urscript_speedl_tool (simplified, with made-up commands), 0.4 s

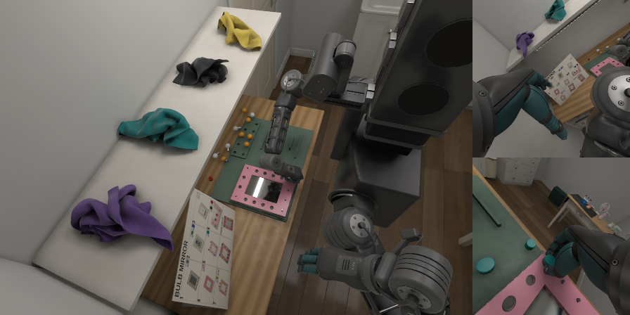R 141 1191 623, 0 100 0, 100 0 -1, 20, tips 14 29 125, 24 64 126, 7 64 125, -10 40 66. L 140 675 120, 0 100 0, 93 0 -36, 96, tips 15 12 123, 21 -106 124, 4 -106 125, -13 -107 122. Base. Camera 1250, -9 84 54, 99 11 0

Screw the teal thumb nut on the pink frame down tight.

right: speedl(in_tool([0.003, 0.000, 0.000, 0.00, -0.01, 2.03]), a=5)
right: rq_move(247)
right: set_thumb([0.002, 0.022, -0.008])
right: set_index([-0.001, -0.010, -0.005])
right: set_middle([0.000, -0.012, -0.005])
right: set_ring([0.000, 0.000, -0.012])
left: speedl(in_tool([0.000, 0.000, 0.000, 0.00, 0.00, 0.00]), a=5)
left: rq_move(0)
left: set_thumb([0.000, 0.000, 0.000])
left: set_index([0.000, 0.000, 0.000])
left: set_middle([0.000, 0.000, 0.000])
left: set_ring([0.000, 0.000, 0.000])
set_base([0.000, 0.000, 0.000])
